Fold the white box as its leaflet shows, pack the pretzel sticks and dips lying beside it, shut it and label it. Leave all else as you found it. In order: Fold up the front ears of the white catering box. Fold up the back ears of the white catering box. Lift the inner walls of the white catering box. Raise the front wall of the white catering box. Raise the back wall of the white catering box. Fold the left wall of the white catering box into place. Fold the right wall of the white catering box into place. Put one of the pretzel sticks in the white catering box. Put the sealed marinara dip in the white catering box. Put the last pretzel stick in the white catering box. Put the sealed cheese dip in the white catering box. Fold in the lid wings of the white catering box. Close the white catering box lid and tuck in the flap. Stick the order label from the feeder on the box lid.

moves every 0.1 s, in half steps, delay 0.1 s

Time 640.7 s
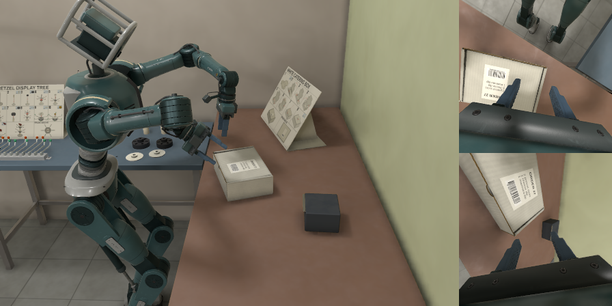C528 R485678572578561487562423515061e458612514 L484679623483598495476500597059e453616687

hold
L500502500
hold
hold
L500502500
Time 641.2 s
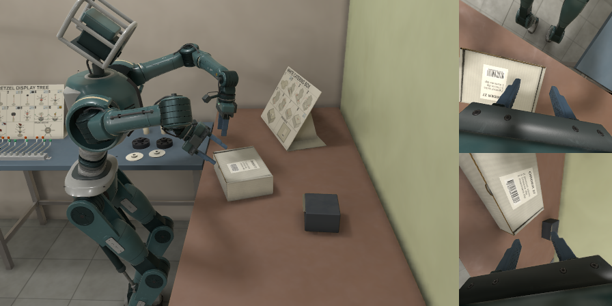C528 R485678572578561487562423515061e458612514 L484679623483598496476500597059e453616687

hold
hold
hold
hold
hold
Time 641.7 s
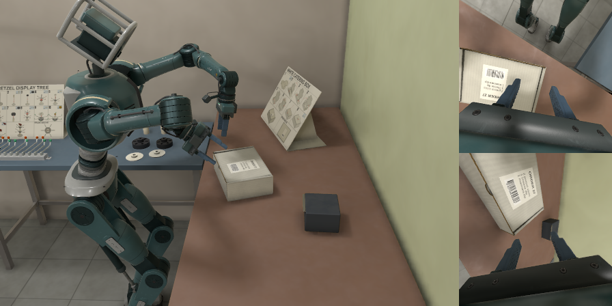C528 R485678572578561487562423515061e458612514 L484679623483598496476500597059e453616687

hold
hold
hold
hold
hold
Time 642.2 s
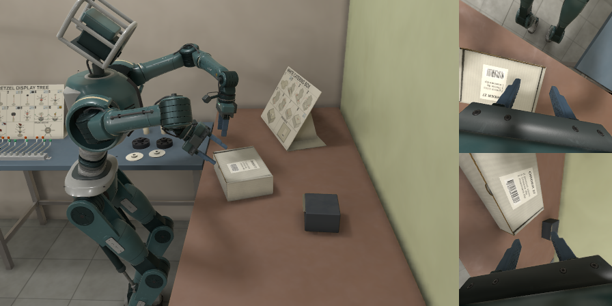C528 R485678572578561487562423515061e458612514 L484679623483598496476500597059e453616687

done
